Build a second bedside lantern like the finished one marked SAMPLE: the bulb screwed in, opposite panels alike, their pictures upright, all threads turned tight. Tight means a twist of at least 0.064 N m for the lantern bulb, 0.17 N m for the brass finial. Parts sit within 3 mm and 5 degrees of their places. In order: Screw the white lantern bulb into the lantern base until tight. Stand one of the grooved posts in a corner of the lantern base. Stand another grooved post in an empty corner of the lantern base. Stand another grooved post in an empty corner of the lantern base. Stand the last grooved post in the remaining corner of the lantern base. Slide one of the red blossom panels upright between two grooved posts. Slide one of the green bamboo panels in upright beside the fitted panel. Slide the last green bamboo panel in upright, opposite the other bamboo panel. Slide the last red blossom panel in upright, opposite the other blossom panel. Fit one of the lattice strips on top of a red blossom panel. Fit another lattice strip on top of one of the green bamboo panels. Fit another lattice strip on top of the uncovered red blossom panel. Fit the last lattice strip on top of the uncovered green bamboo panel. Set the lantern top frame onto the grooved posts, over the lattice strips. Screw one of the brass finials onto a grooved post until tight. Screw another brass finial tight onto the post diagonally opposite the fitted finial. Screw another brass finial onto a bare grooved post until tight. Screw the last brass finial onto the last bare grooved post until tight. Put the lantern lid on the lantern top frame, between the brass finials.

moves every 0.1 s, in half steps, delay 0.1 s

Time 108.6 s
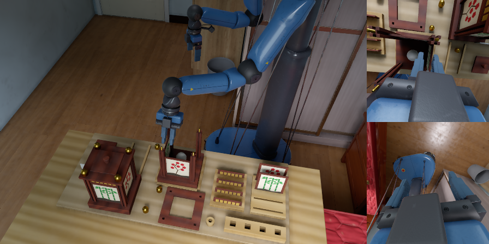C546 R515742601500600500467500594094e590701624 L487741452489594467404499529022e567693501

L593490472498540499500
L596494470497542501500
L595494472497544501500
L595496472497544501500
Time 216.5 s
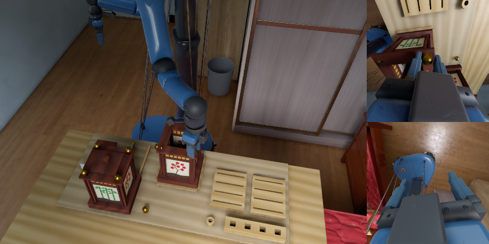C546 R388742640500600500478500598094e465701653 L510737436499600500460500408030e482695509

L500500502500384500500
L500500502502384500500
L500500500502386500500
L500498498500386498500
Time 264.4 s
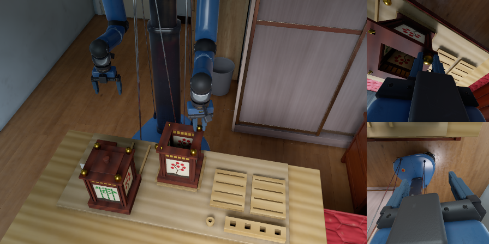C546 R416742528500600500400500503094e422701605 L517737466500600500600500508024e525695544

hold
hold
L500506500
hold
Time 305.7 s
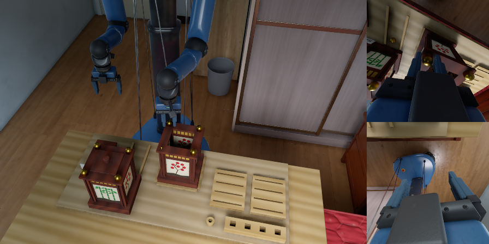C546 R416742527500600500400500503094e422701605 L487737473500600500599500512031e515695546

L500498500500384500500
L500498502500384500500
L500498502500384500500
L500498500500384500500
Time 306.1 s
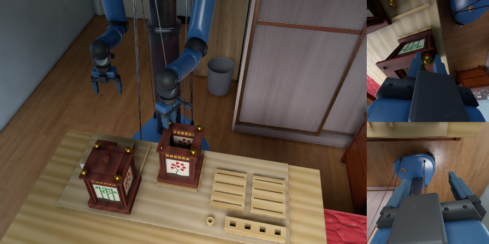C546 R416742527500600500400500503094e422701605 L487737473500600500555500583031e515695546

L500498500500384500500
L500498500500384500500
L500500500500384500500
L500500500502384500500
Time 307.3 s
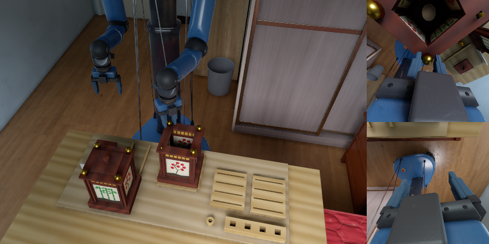C546 R416742527500600500400500503094e422701605 L487736473500600500413500450031e515695546

L500500500500386500500
L500500500500384498500
L500500500500384498500
L500500500500386500500
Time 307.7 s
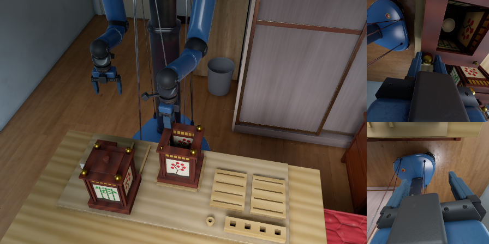C546 R416742527500600500400500503094e422701605 L487737473500600500485500401031e515695546

L500500500498384500500
L500500500498388500500
L500498500500412500500
L502498500500440500469
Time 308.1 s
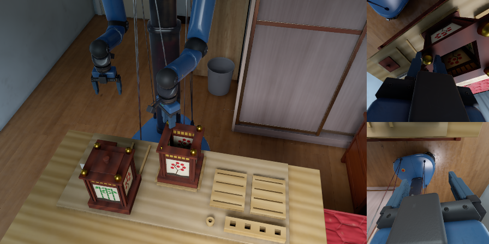C546 R416742527500600500400500503094e422701605 L487737473500600500567500425031e515695546

L500500500500468500500
hold
hold
hold
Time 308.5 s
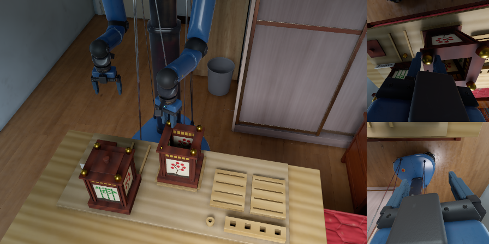C546 R416742527500600500400500503094e422701605 L487737473500600500585500448027e515695546

hold
L500500502500506500500
L500500502500540500500
L500502500500576500500
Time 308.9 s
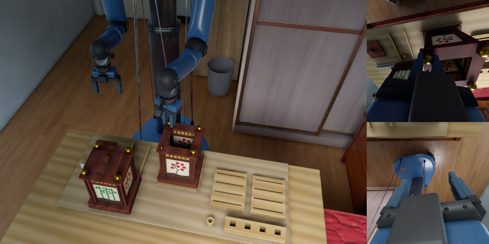C546 R416742527500600500400500503094e422701605 L487737473500600500584500446023e515695546

L500504500500598500500
L502506500500610500500
L502506500500616500500
L502506500500616500500
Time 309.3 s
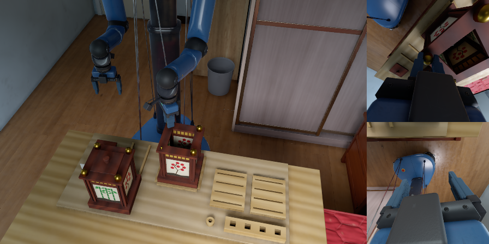C546 R416742528500600500400500503094e422701605 L487737473500600500529500404023e515695546

L500508500500616500500
L500508500500616500500
L502506500500616500500
L502506500502616500500
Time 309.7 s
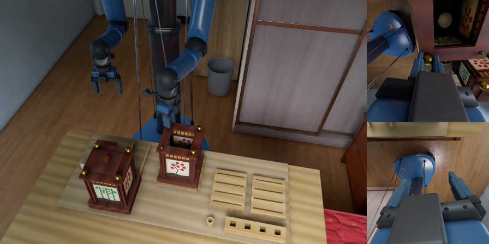C546 R416742528500600500400500503094e422701605 L487737473500600500443500418023e515695546

L500506500502616500500
L500506500500616500500
L500506500500616500500
L502506500500616500500
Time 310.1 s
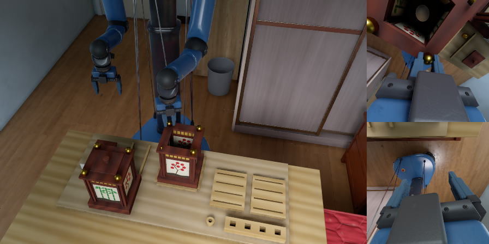C546 R416742527500600500400500503094e422701605 L487737473500600500400500492023e515695546

L502506500500616500500
L500506500500616500500
L500506500500616500500
L500506500500616500500
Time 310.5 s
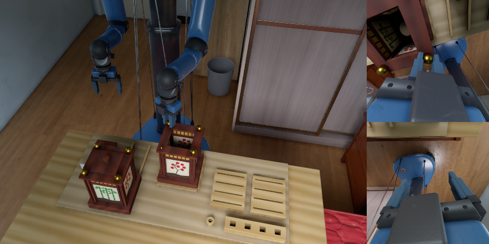C546 R416742528500600500400500503094e422701605 L487737473500600500432500573023e515695546

L500506500500616500500
L500506500500616500500
L500506500500616500500
L500506502500616500500
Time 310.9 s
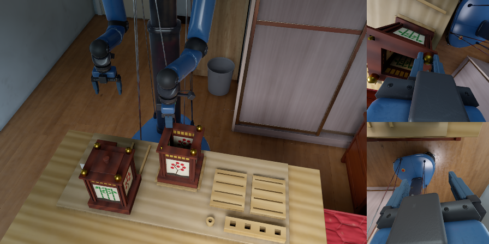C546 R416742527500600500400500503094e422701605 L487737473500600500514500599023e515695546

L500506502500616500500
L500506502500616500500
L500506502500616500500
L500506502500612500500
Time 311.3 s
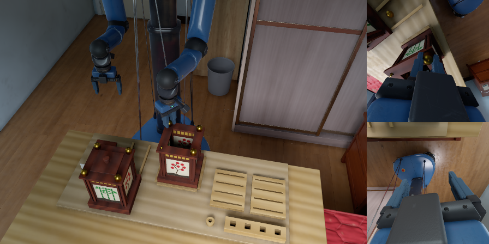C546 R416742527500600500400500503094e422701605 L487737473500600500586500551023e515695546

L500506502500590500500
L500506502500560500500
L500506502500532500500
hold
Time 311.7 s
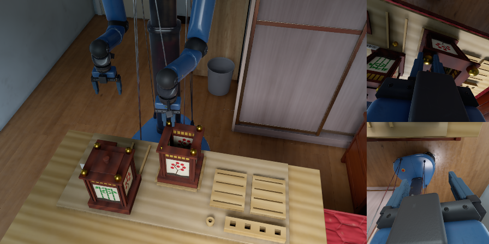C546 R416742527500600500400500503094e422701605 L487737473500600500599500486023e515695546

hold
L502506500500500500510
L502506500500500500508
hold
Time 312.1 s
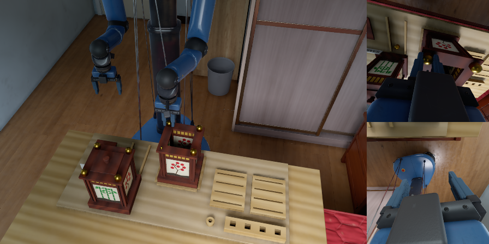C546 R416742527500600500400500503094e422701605 L487737473500600500598500481023e515695546

L500506500
L500500500500492500500
L500498500500460500500
L500498500500424500500
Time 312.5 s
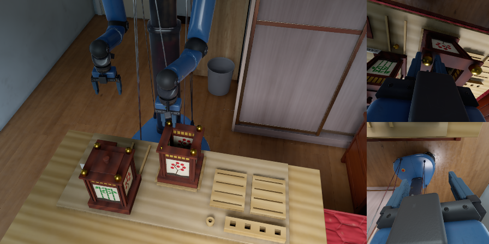C546 R416742527500600500400500503094e422701605 L487738473500600500599500488031e515695546

L500498502500402500500
L500498502500390500500
L500498500500386500500
L500498500500384500500
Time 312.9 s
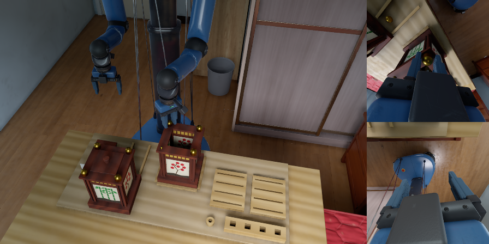C546 R416742527500600500400500503094e422701605 L487737473500600500580500561031e515695546

L500498500500384500500
L500498500500384500500
L500498500500384500500
L500498500500384500500
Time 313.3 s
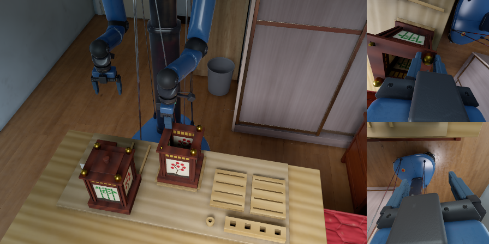C546 R416742527500600500400500503094e422701605 L487737473500600500502500600031e515695546

L500498500500384500500
L500498500500384500500
L500500500500386500500
L500500500500386500500
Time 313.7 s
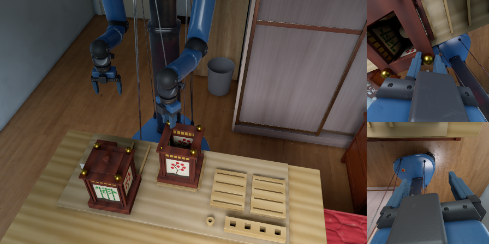C546 R416742527500600500400500503094e422701605 L487737473500600500424500564031e515695546

L500500502500384500500
L500500502500384500500
L500500500500384500500
L500498500500384500500
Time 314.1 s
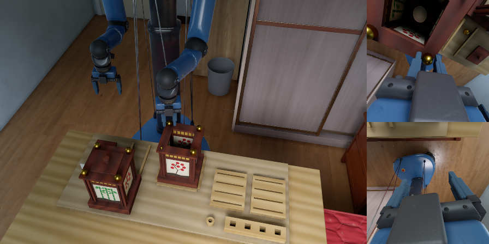C546 R416742527500600500400500503094e422701605 L487737473500600500402500481031e515695546

L500498500500384500500
L500500500500384500500
L500500500500384500500
L500500500500386500500
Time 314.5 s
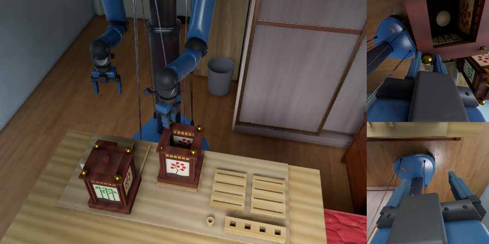C546 R416742527500600500400500503094e422701605 L487737473500600500454500411031e515695546

L500500500500386500500
L500500500498384500500
L500498500498384500500
L500498502500388500500
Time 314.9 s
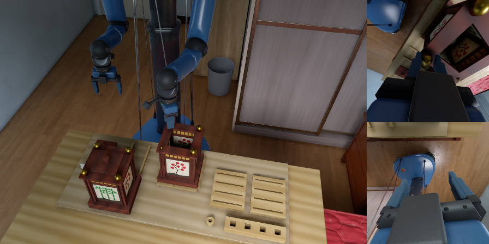C546 R416742527500600500400500503094e422701605 L487737473500600500540500408031e515695546

L500500502500410500500
L500500500500440500469
L500500500500470500500
L500500500500490500500
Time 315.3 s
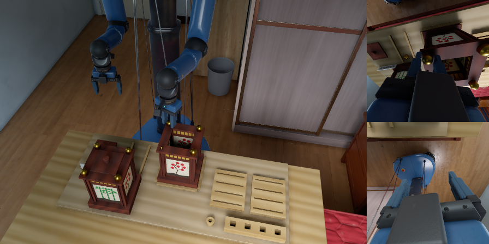C546 R416742527500600500400500503094e422701605 L487737473500600500584500446031e515695546

hold
hold
hold
L500500500500506500500
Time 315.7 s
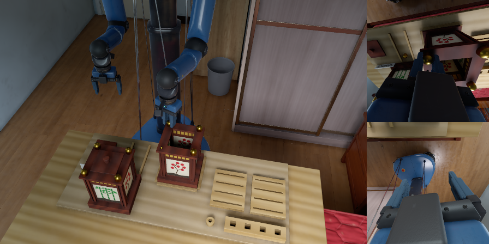C546 R416742527500600500400500503094e422701605 L487737473500600500585500448024e515695546

L500500500500540500500
L500502500500576500500
L500504500500600500500
L500506500500612500500
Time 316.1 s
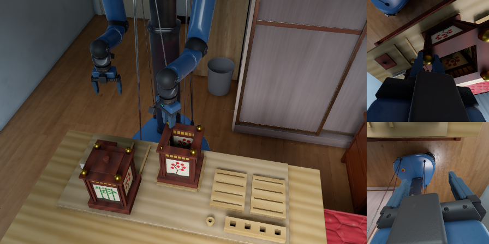C546 R416742527500600500400500503094e422701605 L487737473500600500558500418024e515695546

L500508500500614500500
L502508500500614500500
L502508500500616500500
L500508500500616500500
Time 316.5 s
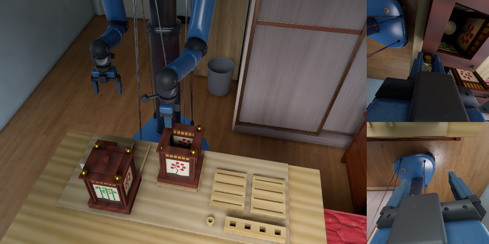C546 R416742528500600499400500503094e422701605 L487737473500600500474500404024e515695546

L500508500500616500500
L502508500500616500500
L502508500500616500500
L500508500502616500500
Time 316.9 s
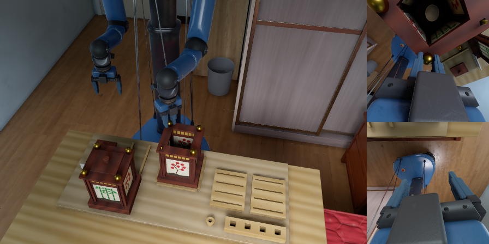C546 R416742528500600500400500503094e422701605 L487737473500600500408500460024e515695546

L500508500502616500500
L500508500500616500500
L500508500500616500500
L502508500500616500500
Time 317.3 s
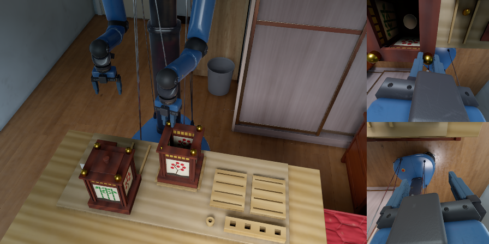C546 R416742528500600500400500503094e422701605 L487737473500600500411500546024e515695546

L502508500500616500500
L500508500500616500500
L500508500500616498500
L500508500500616500500
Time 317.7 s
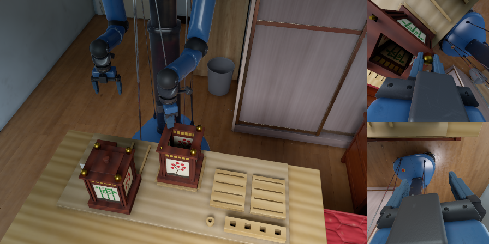C546 R416742528500600500400500503094e422701605 L487737473500600500481500598024e515695546

L500508500500616500500
L500508502500616500500
L500506502500616500500
L500506500500616500500
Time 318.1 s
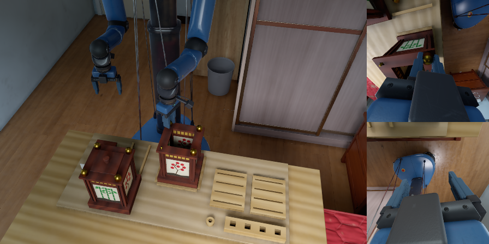C546 R416742527500600500400500503094e422701605 L487737473500600500564500577024e515695546

L500506500500616500500
L500506500500612500500
L500506502500590500500
L500506502500562500500
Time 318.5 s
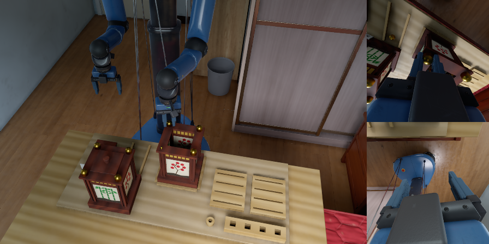C546 R416742528500600500400500503094e422701605 L487737473500600500600500502024e515695546

L500506500500532500500
hold
hold
L502506500500500500510
